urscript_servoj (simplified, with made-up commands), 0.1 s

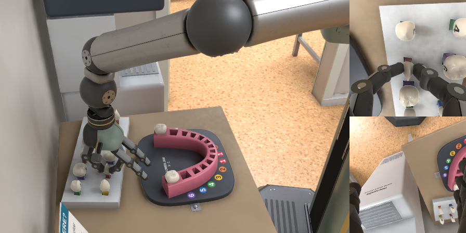R joints 118 12 -99 128 -70 20 118, 336 -1 271, 0 0 -100, 0 100 0, 126, tips 0 -75 145, 23 74 147, 0 74 147, -23 74 147. L joints 95 38 -125 74 -59 11 -51, 604 341 59, 1 0 -100, 100 2 1, 9, tips 0 15 144, 23 -98 133, 0 -12 146, -23 -98 133. Torso joints 783. Camera 364 1017 790, 9 -77 -63, -99 -12 2
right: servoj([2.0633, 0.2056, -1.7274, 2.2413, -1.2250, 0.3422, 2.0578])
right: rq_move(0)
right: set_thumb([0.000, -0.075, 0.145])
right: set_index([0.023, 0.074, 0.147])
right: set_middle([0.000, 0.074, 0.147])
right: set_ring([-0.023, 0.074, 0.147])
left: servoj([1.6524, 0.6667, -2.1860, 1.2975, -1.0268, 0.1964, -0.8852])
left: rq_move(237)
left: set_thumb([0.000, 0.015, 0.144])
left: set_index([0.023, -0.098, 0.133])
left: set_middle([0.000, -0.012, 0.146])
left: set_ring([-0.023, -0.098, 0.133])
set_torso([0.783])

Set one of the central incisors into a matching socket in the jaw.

right: servoj([2.0634, 0.2059, -1.7270, 2.2424, -1.2249, 0.3419, 2.0587])
left: servoj([1.6827, 0.6769, -2.1785, 1.3212, -1.0538, 0.2001, -0.8802])
left: rq_move(255)
left: set_thumb([0.000, -0.007, 0.133])
left: set_index([0.023, -0.092, 0.138])
left: set_middle([0.000, 0.022, 0.126])
left: set_ring([-0.023, -0.092, 0.138])
